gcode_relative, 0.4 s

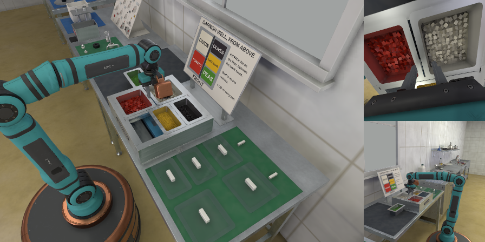R 497 209 136, 0 -1 -100, 95 30 0, 38. Base. Camera 430 -716 887, 15 68 -72, 98 -22 0

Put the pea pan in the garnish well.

G91 G1 X-22.8 Y90.3 Z0.4
